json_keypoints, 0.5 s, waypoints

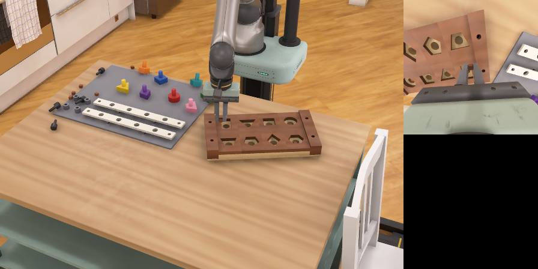R 564 124 94, 0 -1 -100, 36 -93 0, 12. Camera 1871 694 1098, -72 -35 -60, -43 90 -1
{"arm": {"points": [564.2, 125.1, 213.8, 558.1, 139.4, 93.7, 569.8, 109.4, 93.9]}}

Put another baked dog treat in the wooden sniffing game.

{"arm": {"points": [572.2, 223.5, 197.2, 565.1, 236.2, 77.2, 578.6, 210.1, 77.3]}}
